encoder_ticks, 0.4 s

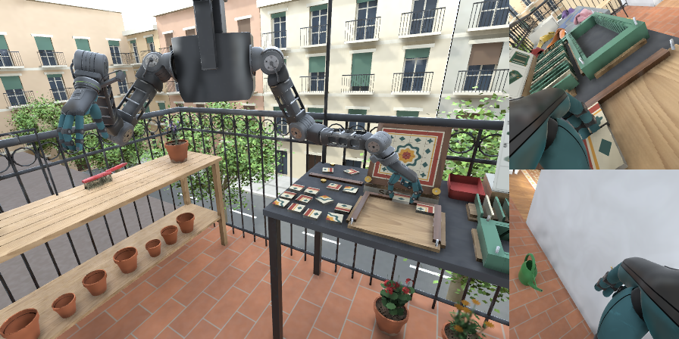R joints 33 26 -14 116 25 -104 23, 557 -243 375, 0 0 -100, 100 0 0, 96, tips 15 -12 123, 21 106 124, 4 106 125, -13 107 122. L joints -11 20 47 85 10 -56 18, 306 727 55, 0 1 -100, -48 -88 -1, 50, tips 15 -14 124, 24 -79 125, 7 -79 125, -10 -43 56. Torso joints 488. Base. Camera 1209 273 533, -93 -10 -36, -8 99 -6
2424,2345,1890,3364,2332,870,2313,96,15,-12,123,21,106,124,4,106,125,-13,107,122,1927,2276,2584,3012,2161,1406,2257,50,15,-14,124,24,-79,125,7,-79,125,-10,-43,56,488,0,0,2048

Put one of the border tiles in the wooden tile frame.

2424,2345,1890,3364,2332,870,2313,96,15,-12,123,21,106,124,4,106,125,-13,107,122,1934,2274,2580,2963,2156,1461,2253,35,17,-32,122,23,-71,124,6,-71,123,-10,-42,56,488,0,0,2048
